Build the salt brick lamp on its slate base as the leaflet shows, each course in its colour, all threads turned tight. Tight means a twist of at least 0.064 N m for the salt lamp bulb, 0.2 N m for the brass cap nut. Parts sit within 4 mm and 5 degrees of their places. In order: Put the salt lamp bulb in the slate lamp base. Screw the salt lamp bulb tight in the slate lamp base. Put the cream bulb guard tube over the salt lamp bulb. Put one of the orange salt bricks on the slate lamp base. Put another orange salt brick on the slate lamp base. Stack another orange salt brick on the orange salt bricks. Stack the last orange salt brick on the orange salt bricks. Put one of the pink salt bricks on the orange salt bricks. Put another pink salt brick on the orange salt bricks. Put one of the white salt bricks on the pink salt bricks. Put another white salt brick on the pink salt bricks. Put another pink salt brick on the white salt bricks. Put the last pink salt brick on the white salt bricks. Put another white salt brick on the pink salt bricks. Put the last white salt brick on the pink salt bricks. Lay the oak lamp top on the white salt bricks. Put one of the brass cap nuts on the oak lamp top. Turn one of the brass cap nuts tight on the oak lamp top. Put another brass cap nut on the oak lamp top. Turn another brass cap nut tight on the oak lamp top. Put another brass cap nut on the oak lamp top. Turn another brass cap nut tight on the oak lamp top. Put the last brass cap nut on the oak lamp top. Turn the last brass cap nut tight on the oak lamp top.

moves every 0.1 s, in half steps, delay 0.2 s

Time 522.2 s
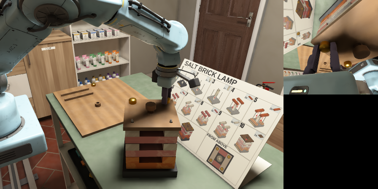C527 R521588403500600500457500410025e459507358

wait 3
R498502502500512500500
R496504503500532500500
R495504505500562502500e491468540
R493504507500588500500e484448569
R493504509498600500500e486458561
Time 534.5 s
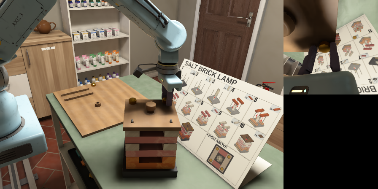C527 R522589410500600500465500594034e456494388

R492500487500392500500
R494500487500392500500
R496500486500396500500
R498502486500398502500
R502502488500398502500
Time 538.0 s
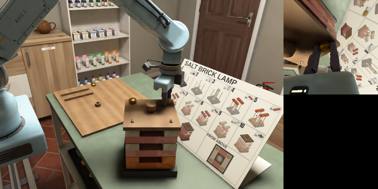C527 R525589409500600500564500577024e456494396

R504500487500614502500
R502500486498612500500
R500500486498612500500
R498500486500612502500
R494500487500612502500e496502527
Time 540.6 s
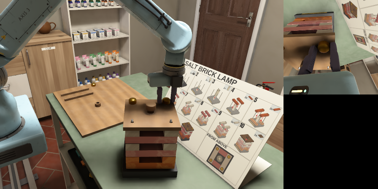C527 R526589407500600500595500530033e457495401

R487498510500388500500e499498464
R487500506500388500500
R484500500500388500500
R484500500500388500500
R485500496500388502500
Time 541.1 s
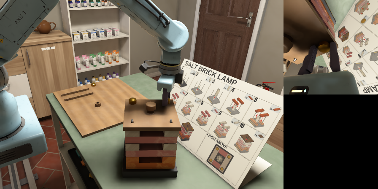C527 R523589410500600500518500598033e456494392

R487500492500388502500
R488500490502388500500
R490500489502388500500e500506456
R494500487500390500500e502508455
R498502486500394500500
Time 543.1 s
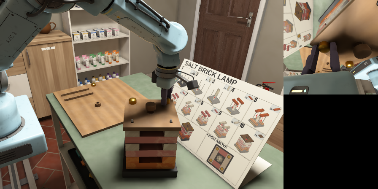C527 R521589404500600500447500415025e457501366

R495500507500604500500
R497500508498604500500
R499500508498608500500
R501500508498608500500
R503500508498608500500
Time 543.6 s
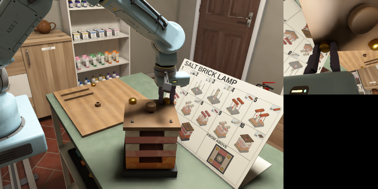C527 R520589406500600501400500501024e455495378

R505500507498608500500
R507500505498612500500e501498532
R508500503500614500500
R510500501500614500500
R510500499498614500500
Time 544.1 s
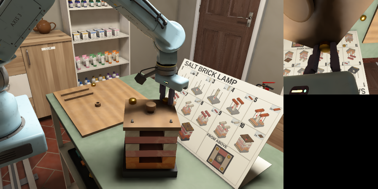C527 R521589409500600500441500581024e455494386

R512500496498614502500
R511500494498614502500
R509500493498612500500
R509500491498612500500
R506500487498614500500e502502526
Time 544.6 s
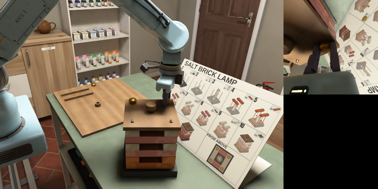C527 R524589409500600501553500585024e456494398

R504500487498612500500
R502500486500612500500
R500500486500614502500
R498500486500612502500
R496500486498612500500
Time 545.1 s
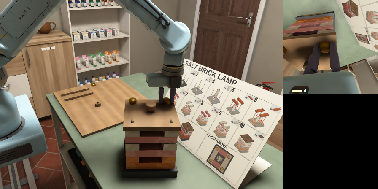C527 R526590406500600500600500504024e456495405

R494500487498612500500
R492500489500612500500
R491500491500612500500e495506533
R493500493500592502500e496506527
R497500494500546502500e500504514
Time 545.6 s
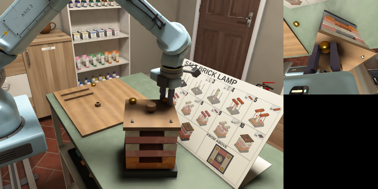C527 R524590404500600500552500414024e455496415

R499500496500514500500
hold
hold
R503500493498488500510
R507500491498470500509
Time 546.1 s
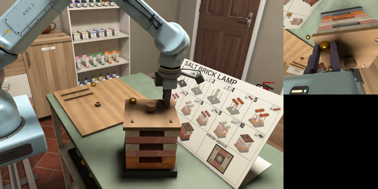C527 R523590403500600501511501401024e454496419

R510500497500436500500
R513500504502402500500
R511500508502390500500
R510500511500388500500
R508500515500388500500e505496463
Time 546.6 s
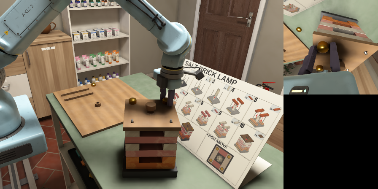C527 R525590403500600500555500416034e456496414

R506500515500386500500e505496461
R502500514500386500500
R498500516500386500500
R494500515502388500500
R492500511502388500500
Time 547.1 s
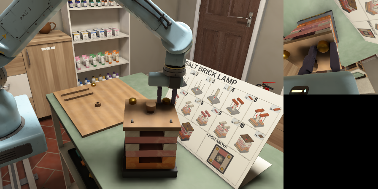C527 R527590406500600500600500509034e457495404

R489500510500386500500
R487500510500388500500
R485500506500388500500
R484500502500388500500e497498462
R484500500500388500500
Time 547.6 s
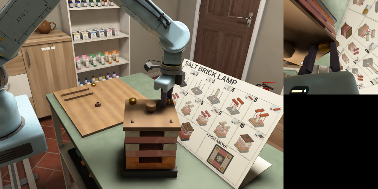C527 R524590410500600500539500592034e456494396

R485500496500388500500
R487500494500388500500
R488500490500388500500
R490502487502390500500
R494500487502392502500
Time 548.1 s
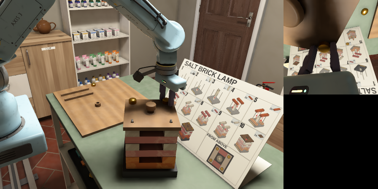C527 R520589409500600500437500578034e455493386

R498500486500396500500e502512457
R500502486500396500500
R500500486500398500500
R504500487502396500500
R507500489500398502500
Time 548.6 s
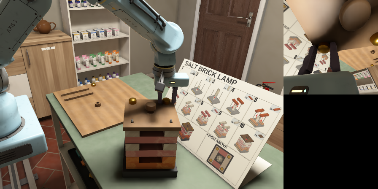C527 R519590405500600500403500477034e455496374

R511502490500400502500
R509502495502414500500e512528458
R505500495502452500500e509524464
R501500496500486500500
hold
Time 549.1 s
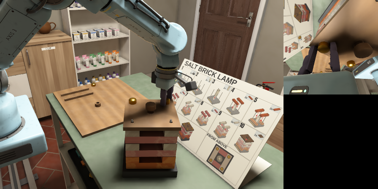C527 R521590402500600501456500410034e458502364

R500500502
R500500500500506500466
R501498506500516500500
R499498508500536500500
R495498505500566500500
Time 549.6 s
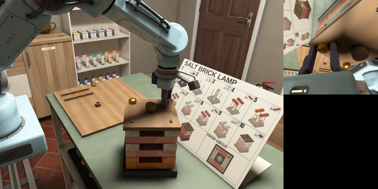C527 R521590402500600500456500410031e458502365

R493498505500588500500
R493498507498600500500e493484523
R495498509498604500500e495486525
R497498508498606500500
R499498510498604500500
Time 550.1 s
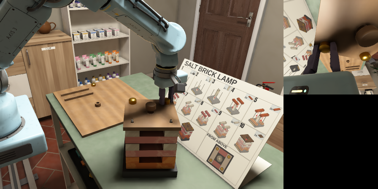C527 R520590405500600500407500464025e457498371

R501498510498602500500
R503498508500604500500
R505498507500604500500
R507498505498604500500e500494530
R509498505498604500500
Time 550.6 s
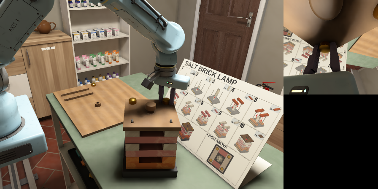C527 R520590408500600501414499550025e456495379

R510498503498604500500
R510498501498604500500
R510498499498592500500
R508498497500558500500
hold
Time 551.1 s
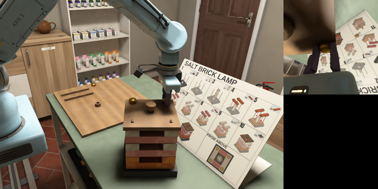C527 R522590409500600500494500600025e456494388

hold
R502498498500504500500
R504498497498522500500
R503498495498542500500
R505498495500550500500
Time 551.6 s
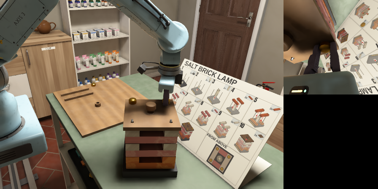C527 R523590409500600501521499598024e457494391

R505498493500552500500e499500508
R503498493498554500500
R503498493498554500500
R503498492498552500500
R503498492500554500500
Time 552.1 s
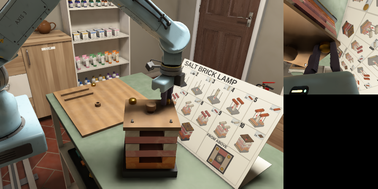C527 R525590409500600501561500579024e457494394

R501498492498554500500
R499498492498554500500
R499498492500554500500
R499498490500554502500e499500506
R497498492500554502500e499500506
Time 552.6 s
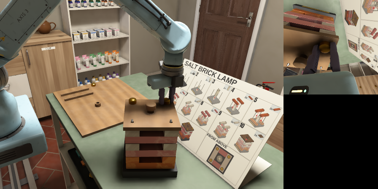C527 R526590408500600500591500540025e456494399

R497498492500548500500
R497498496500530500500
hold
hold
hold
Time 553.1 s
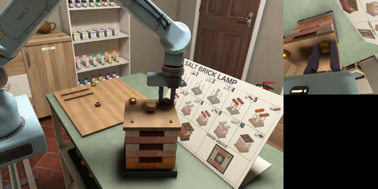C527 R526590406501600500600499499024e456494401

hold
R498498500
R496498501
hold
hold
R500498502500500502511
R504498501
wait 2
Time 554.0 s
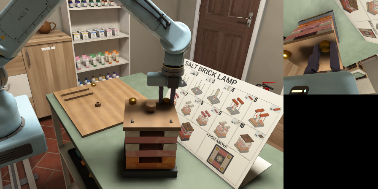C527 R526589406500600500600500498027e456494401

hold
R500500500
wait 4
R502502500
hold
hold
hold
R498500500500500500465
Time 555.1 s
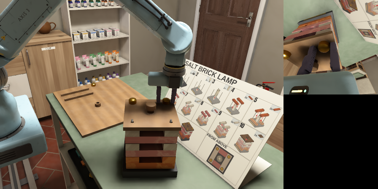C527 R527589406500600500600500498035e457495401

R496500501
hold
hold
hold
R498500498500516498500
R497500496500530498500
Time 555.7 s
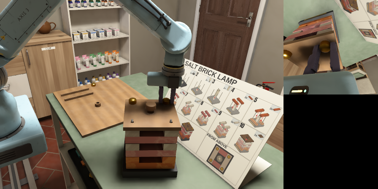C527 R526589406499600500600501498024e457495401

R495500497500522500500
hold
hold
R502500498498502502510
R506500497
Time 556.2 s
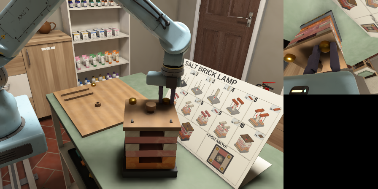C527 R526589406501600501599499485025e456494402

R506500499500502500500
hold
hold
hold
hold
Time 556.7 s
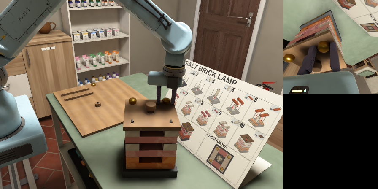C527 R527589406500600500599500484035e457495402

hold
R498484502500500500503
R495470509
R483466525500498500500
R472474542
R458492560500496500500
R448508574500496500500
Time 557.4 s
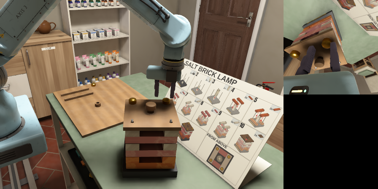C527 R525584408500600500599500484038e454492404

R443518581500496500500
R441520583500496500500e476488534
R441520585500496500500
R441520585500494502500
R439520585500494502500
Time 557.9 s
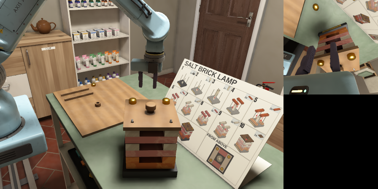C527 R511586428500600500599500488038e446487413

R441520583500496500500
R441520583500496500500
R441520585500496500500
R441522585500496500500
R441522583500496500500e482508543
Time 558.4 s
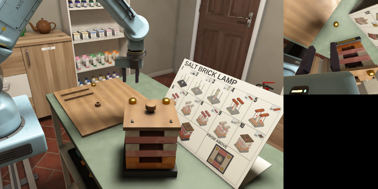C527 R494592452500600500600500492038e439486425

R441522583500496500500
R441522583500494500500
R441522585500494500500
R443524583500496500500
R443526583500496500500
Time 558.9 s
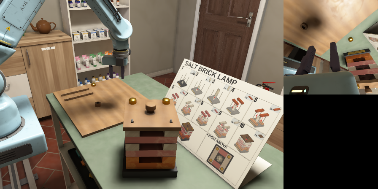C527 R476599478500600500600500497038e432489441

R441528585502494500500
R441530585e481528551
R443530581500496500500
R443534581500494500500
R445536581
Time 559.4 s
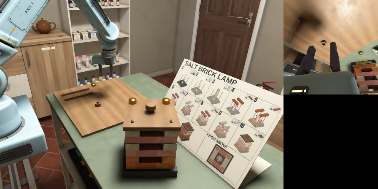C527 R462605499500600500600500501038e427495453

R447540580500496500500
R446544578500496500500
R448548572500494500500
R455548565
R467540551502496500500
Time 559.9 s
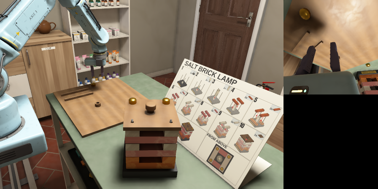C527 R446616521500600499600500505038e419507469

R477528536e497532521
R488514516e503516508
R497504505e502504502
hold
hold
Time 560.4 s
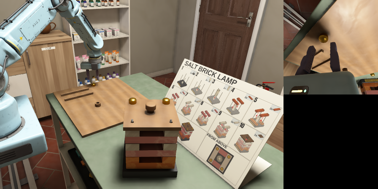C527 R438625533500600500600500508038e416517478

hold
hold
R498512498
R498526498
R498534498
R498536498
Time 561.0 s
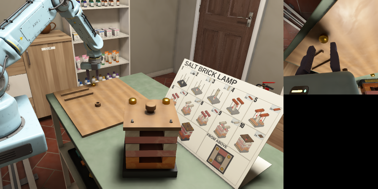C527 R438627533500600500600500508038e416519479

R498528498
R498520500
R500510500
hold
hold
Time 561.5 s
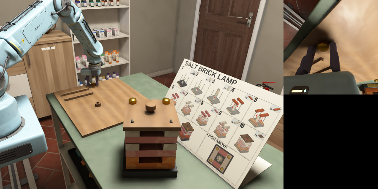C527 R437635532500600500600500508038e416523481

hold
R496500501500500502480
R494500499
R496500499
R496500501
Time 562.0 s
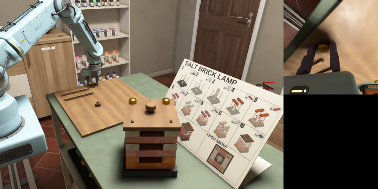C527 R437635532499600500600501508033e417523481

R496500501
hold
hold
R500500500500500500490
R500498500
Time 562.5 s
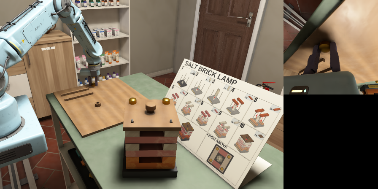C527 R436635532499600500600501508025e416523481

R502488498500498500500
R503476493500494500500
R505460481500484500500
R511448466500472500500
R521442447500456500500
